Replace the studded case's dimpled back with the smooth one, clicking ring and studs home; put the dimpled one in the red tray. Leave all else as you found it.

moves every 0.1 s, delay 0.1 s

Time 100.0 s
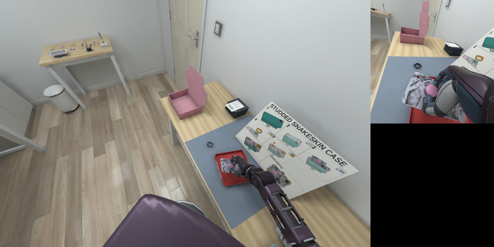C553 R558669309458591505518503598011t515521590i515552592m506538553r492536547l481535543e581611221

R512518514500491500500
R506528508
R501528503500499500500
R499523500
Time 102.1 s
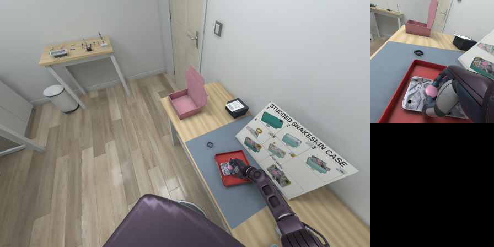C553 R562691312457590502510502600012t514519591i515552592m506537555r492535549l482534545e572615234

hold
R498501500t500502499i501496498
Ri501495498
Ri501496499m500500499r500501499
Rt500501500i500499500m500500499r500500499
Rt500499500i500501500m500500501r500499500
R499500500t499496500i499503500m500500501r500499500
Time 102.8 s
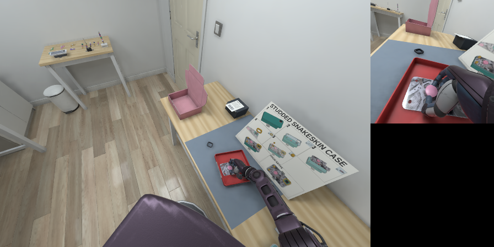C553 R562692312458591502510502600013t515519590i515552591m506537555r492535549l482534545e572615234

Rt499494501i499505500
Rt497490501i498513500m500500503r500500503l500500501
Rt497491500i498515500m500500505l500499503
Rt496492500i498513500r500499503
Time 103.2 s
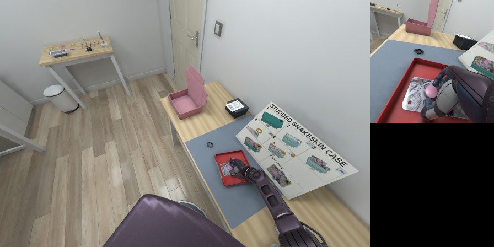C553 R562692312458591502510502600026t513512591i513563591m506537558r492534551l482533546e572615234

Rt497494499i499504500m500500504r500499503l500499503
Rt499500500r500500503l500500503
R499500499i500498500
R499489499t501506500i501495500m500500499r499501500l500501500e512494494
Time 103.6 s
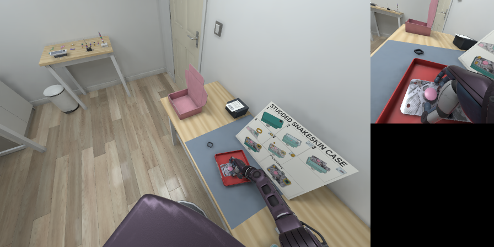C553 R563691312458591502510502600031t512509591i513568591m506537562r492534555l482533550e573614234

R498475500t501508499i501493499m500500497r500500497l501500498
R499461500t501507499i501493499l501500498
R498456499t501501500i500501501m500500502r500500502l500500501
R495461496500502501500r500500502
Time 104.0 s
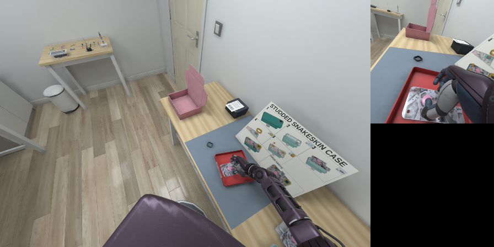C553 R562677311458591502510502600020t513516590i514561591m506537560r492534553l483533548e582609227

R490471492500505501500i499504501
R485484486500509500500t500499500r500500501l500500501
R481492482500514499500
R479497479500517499500
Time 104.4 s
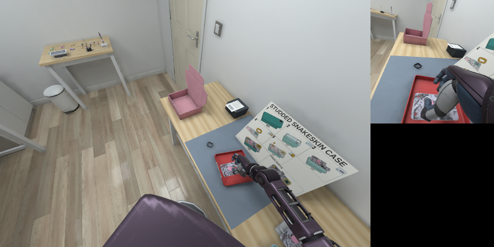C553 R557669306459591508523502597024t514514591i513565592m506537563r492534555l482533550e582611216

R479499478500518499500
R478500478500518498500
R478501478500518498500
R477501478500518499500
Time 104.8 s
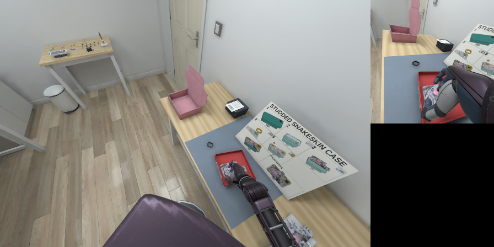C553 R548668297464592518548501588024t514514591i513565592m506537563r492534555l482533550e567620203

R477501478500517499500e459513474
R478501478499517498500e457510476
R478501478499517498500e454507478
R480502481500515499500
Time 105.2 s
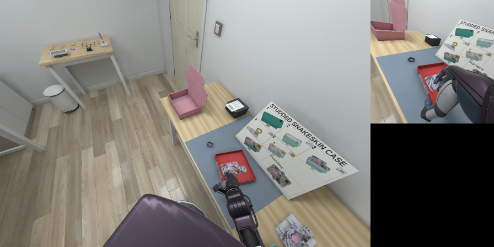C553 R539668287472592526569501572024t514514591i513565592m506537563r492534555l482533550e549624192

R484502485500512499500
R490501492499507499500
hold
hold
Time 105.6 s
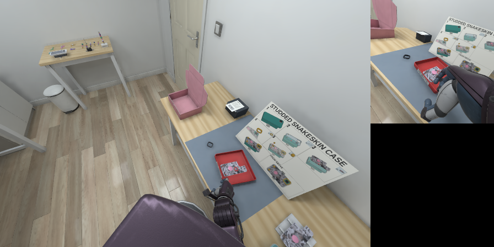C553 R536668283476593529577500564024t514514591i513565592m506537563r492534555l482533550e539624189

hold
hold
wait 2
R499501502
hold
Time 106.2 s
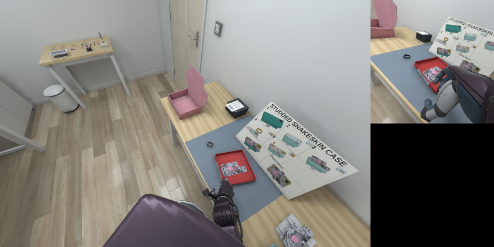C553 R535669284476593529577500564024t514514591i513565592m506537563r492534555l482533550e539624189

hold
hold
B500498497
B499492487
B499483472
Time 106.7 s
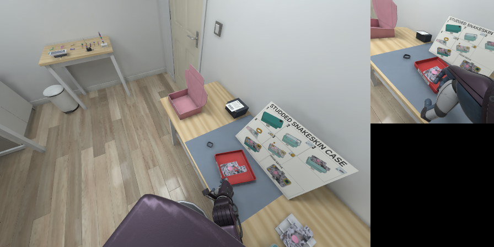C553 R536669283476593529577500564024t514514591i513565592m506537563r492534555l482533550e540624187

B498475458
R503500498 B497468447
B496463438
B495460432
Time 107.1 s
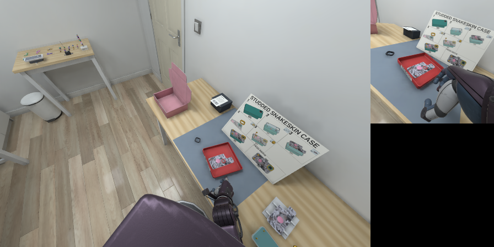C553 R536669283476593529577500564024t514514591i513565592m506537563r492534555l482533550e540624185

B495458429
B495458429
B495460433
B495463438
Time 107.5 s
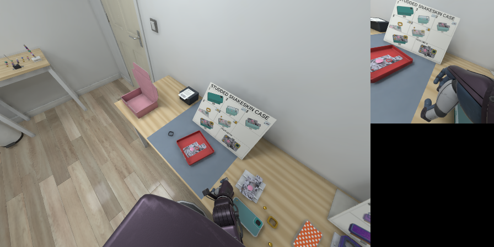C553 R535669283476593529577500564024t514514591i513565592m506537563r492534555l482533550e540624186

B496469448
B498476458
B499483471
B499492486
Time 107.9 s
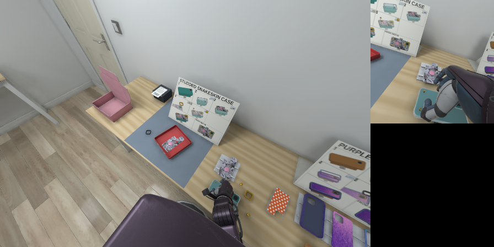C553 R535669284476593529577500564024t514514591i513565592m506537563r492534555l482533550e538624189

hold
hold
hold
hold
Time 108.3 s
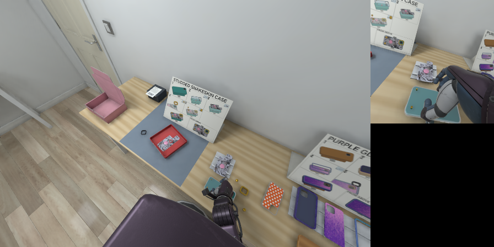C553 R535669284476593529577500564024t514514591i513565592m506537563r492534555l482533550e539624189

R504500505500492499500
R505500511500485499500
R506500513500482499500
R506500514500482498500
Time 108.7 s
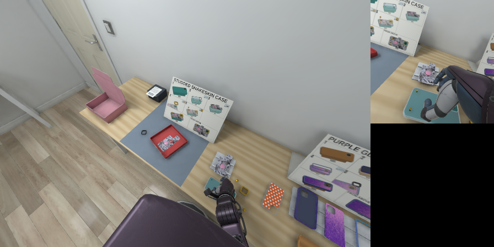C553 R537669286473593525567499574024t514514591i513565592m506537563r492534555l482533550e549624192

R506500513500482498500
R505500513499482498500
R505499513499482499500
R506500513500482499500
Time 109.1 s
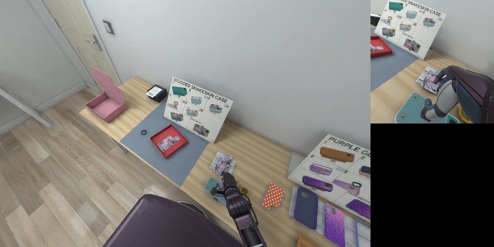C553 R539669291471594517545498589024t514514591i513565592m506537563r492534555l482533550e563621199

R506500512500482499500
R506500512500482498500
R506500512500482498500
R505500513499482499500
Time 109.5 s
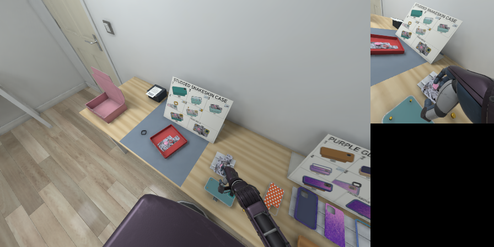C553 R542669296470595509519497598024t514514591i513565592m506537563r492534555l482533550e575616208

R505499513499482499500
R505499513500482498500
R505500512500482498500
R506500512500482499500e520478530
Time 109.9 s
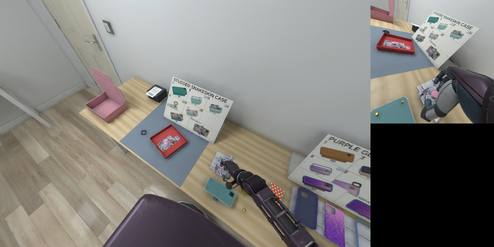C553 R544669301471596500492497600024t514514591i513565592m506537563r492534555l482533550e584609219

R506499512500482499500
R506499512499482498500
R504499512499482498500
R504500512500482498500
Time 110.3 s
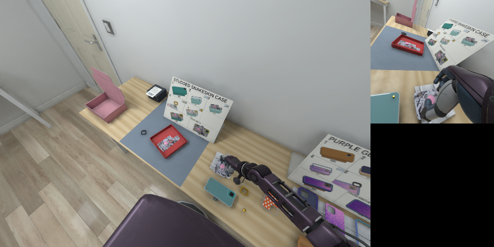C553 R547669306474596492466498594024t514514591i513565592m506537563r492534555l482533550e589601232

R503501511500482498500
R503502510500483498500
R503504509500485499500
R502508507500488499500
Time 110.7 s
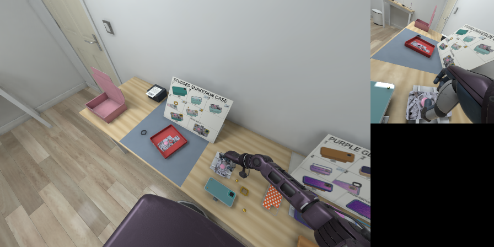C553 R550670310479597486443499582024t514514591i513565592m506537563r492534555l482533550e586600241

R501519505500492499500
R500529504
R499530502
R499524500
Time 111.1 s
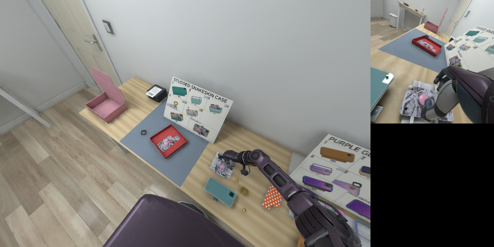C553 R551679312481597484435500576024t514514591i513565592m506537563r492534555l482533550e577605247

R500513500
hold
R499500500
hold
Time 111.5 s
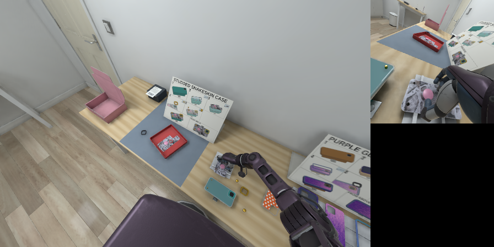C553 R551684312481597484435500576024t514514591i513565592m506537563r492534555l482533550e575606248

hold
hold
hold
R499499499
hold
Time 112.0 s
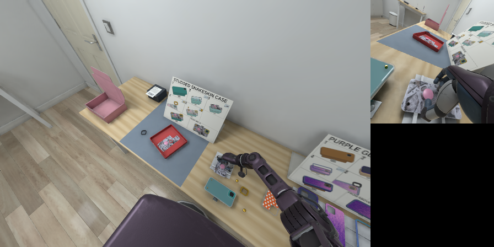C553 R551684312481597484436500576024t514514591i513565592m506537563r492534555l482533550e575606247

hold
hold
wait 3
R498505500500501500500
R498511500
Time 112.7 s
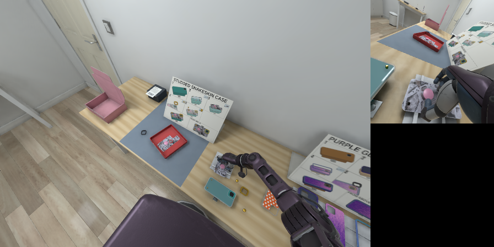C553 R551685312481597484436500577024t514514591i513565592m506537563r492534555l482533550e575606248

R499513500500501500500
R499512500500502500500
R499507500
R499502500
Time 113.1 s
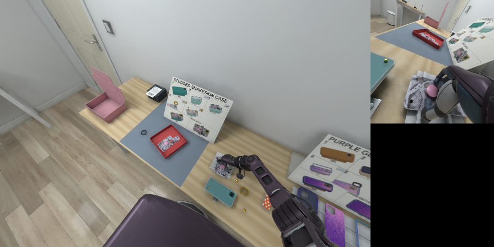C553 R551689312480597485437500578024t514514590i513565591m506537563r492534555l482533550e570608250

hold
Rt499500500
Rt500505500i501495500
hold
hold
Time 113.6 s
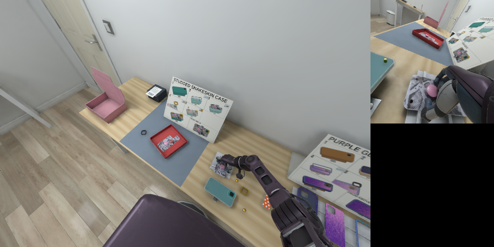C553 R551689312481597485437500578020t514517590i514562591m506537563r492534555l482533550e570608250

Ri500495500
Ri500495500
hold
Rt500503500i500495500
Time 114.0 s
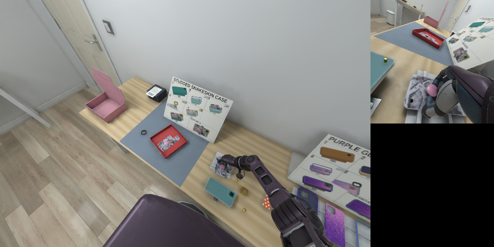C553 R551689312481597485438500578015t514519590i514557591m506537563r492534555l482533550e570608250

Rt500504500i500495500
Ri500501500
Rt500500501i500499500
Rt500502500i500497499m500500499r500500499l500500499
Rt500504499i501493498m500500497r500500497l500500498
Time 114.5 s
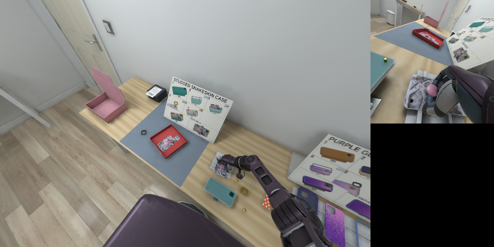C553 R551689312481597485437500578012t514521590i514555592m506537562r492534555l482533550e570608250

Rt500505498i501493497l501500498
Rt500506498i501492497m500500497l501500498
R499499500m500500497r500500498l501501498
R499496500t500503499i501494498r500500498
R499491500t500501500i501496499m500500497r500500498l500500498
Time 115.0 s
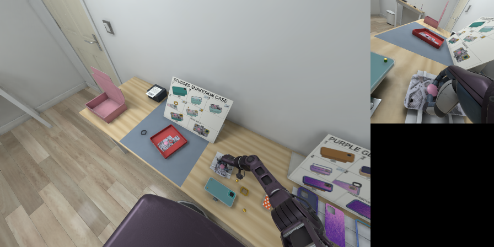C553 R551689312481597485437500578010t514523590i515554591m506537558r492534551l483534547e571608249

R499484500r500500498l500500498
R499481500r500501499e519490493
R499487499t500502499e513492497
Rt500503498i500495498m500500499r499501499
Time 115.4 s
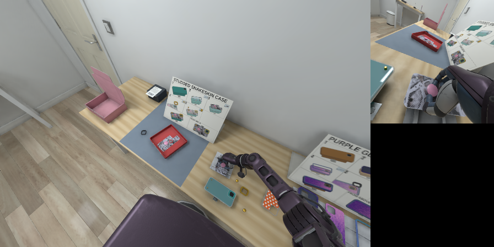C553 R551683312481597485438500578011t514522591i515554592m506537556r492534550l482534545e577605247

R498499500t500502499i500496499l500501499
hold
Rl500500501
Rm500500501r500500501l500500501
hold
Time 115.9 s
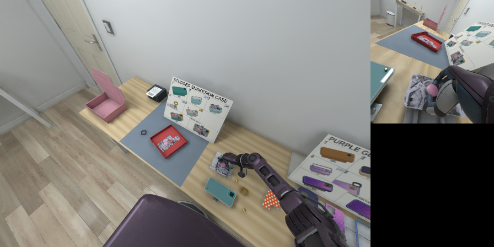C553 R551683312481597485437500578011t514522591i515554592m506537556r491535550l482534545e577605246

hold
R499490499
R498482497
R498485494500504499500t500502498
R497491492500509499500
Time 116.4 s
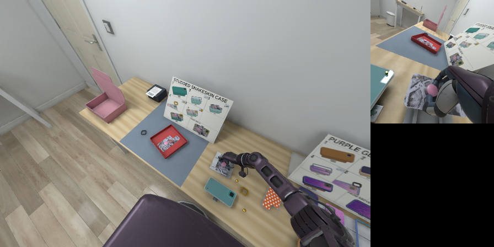C553 R550678311481597485438500578011t514522591i515554592m506537556r491535550l482534545e582603243

R497495491499514500500
R496498490499517500500t500503498i501495498m500500499r500500499l501500499
R495499489499518500500i501494498
R494499488500518500500t500504498m500500498r500501498l500500498
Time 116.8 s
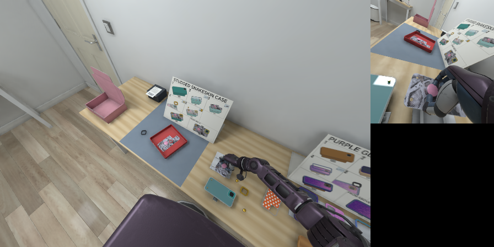C553 R549676307479597488456501590010t514523590i515554592m506537556r491535550l482534545e587602236

R494499487500518500500t500505498i501493497
R495500487499518500500i501492497m500501498r500501498
R495500487499518500500l500501499
R495500488500518499500
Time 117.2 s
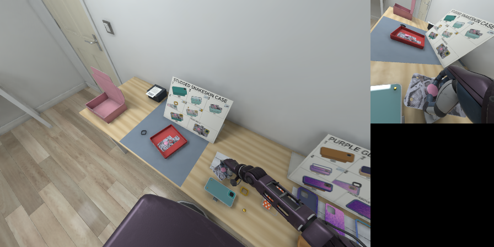C553 R547676302476597493481502598010t514523590i515554592m506537554r492536548l481534543e586607225

R496500488500518499500
R496500488499518499500i501493497
R496500488499518499500e484514477
R495501488499518499500e483513479
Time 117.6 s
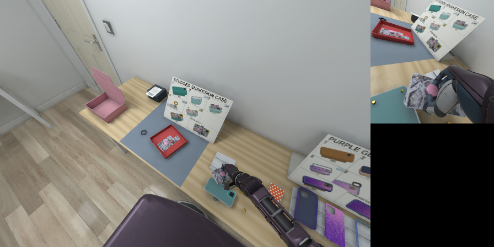C553 R546676297476597499508503600011t514523590i515554592m506538553r492536547l481535543e579613214

R495501488500518499500m500500499
R495500487500518499500
R495500487499518499500
R495500488499518499500
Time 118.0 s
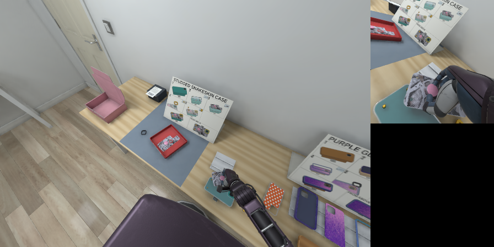C553 R544676291477597505535504594010t514523590i515554592m506538552r492536547l481535543e570619205

R495500488499517499500
R494501488499517499500
R495501488499518499500
R495500489500518499500
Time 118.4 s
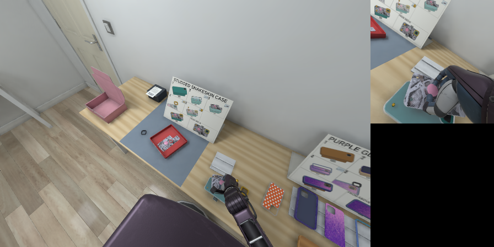C553 R543676286480598509558505581010t514523590i515554592m506538552r492536547l481535543e560623199

R496500491500518499500e477506493
R496501492499517499500e480505496
R496503493499512499500t500504498i501494498
R496505493499506500500t500502499i501496499m500500501
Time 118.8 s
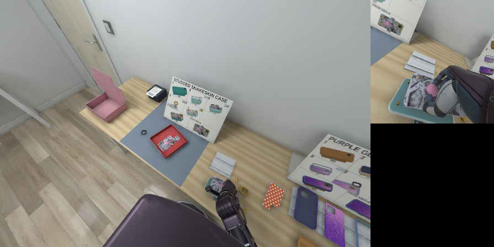C553 R541676282484598513577504563010t514523590i515554592m506538552r492536547l481535543e551625197

R498504496500502500500t500501499m500500502r500500501l501499501
Rm500499503l501499502
Rr500499502
hold
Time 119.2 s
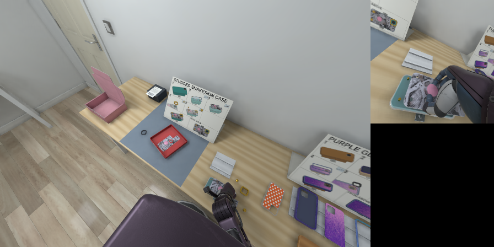C553 R541678281484598514579504561011t514522591i515554592m506537555r492536548l482534544e550625196

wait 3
R500501501
hold
hold
R499500501
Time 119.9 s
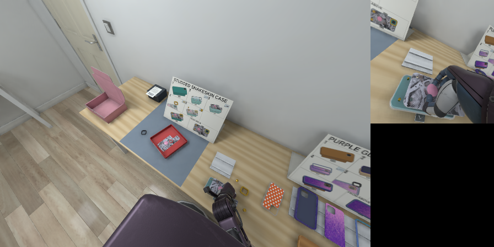C553 R541678281484598514579504561011t514522591i515554592m506537555r492535549l482534545e550625196

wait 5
R495501504498501499500
R491502507497502498500
R490502508497502498500
R491502506498501498500e484504507
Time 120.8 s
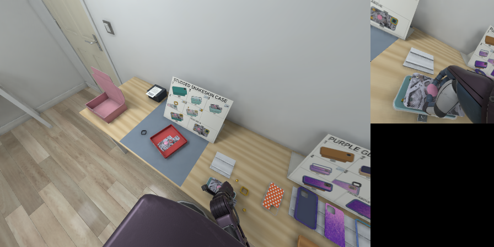C553 R539678282486598511580505559011t514522591i515554592m506537555r492535549l482534545e546626199

R495504503499501499500e485502502
R498505501e489501500
R500506501
R500505501
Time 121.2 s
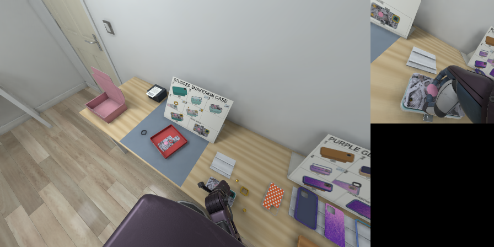C553 R537680283487599510581505558011t514522591i515554592m506537555r492535549l482534545e542627200

R500505501
R500505500
R499504500t500502498m500500501
Rt500502499i500497499
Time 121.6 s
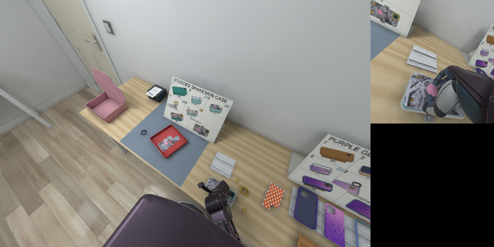C553 R537682283487599510581504558011t514522591i515554592m506537555r492535549l482534545e541627200

hold
Rr500500501
hold
Rt500500499i500499500r499500500
Rt500499500i500501500r500500499
R500500501t500496500i500503500
Rt499495500i499505500
Rt497487502i498516500m500500503r500500502l500500501
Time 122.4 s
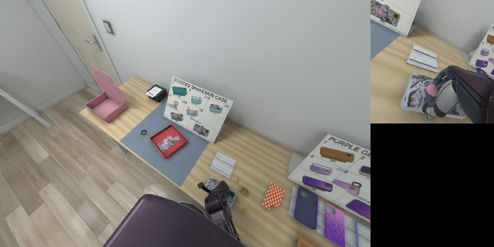C553 R537682283487599510581505558014t514520591i515556591m506537556r492535549l482534545e541627200

Rt498490500i498517499m500500504l500500502
Ri498517499m500500505r500498503l500499504
Rt499497499i499511499r500498503
Rt500499500r500499503
